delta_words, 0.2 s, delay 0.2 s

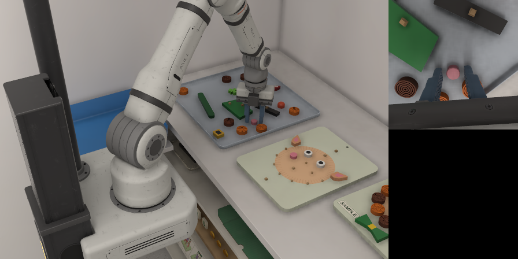R 165 948 1373, 0 100 0, 97 0 -26, 33. Base. Camera 1808, -2 58 81, 100 3 0

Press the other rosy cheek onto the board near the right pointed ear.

R right 0 close 33 B500500500
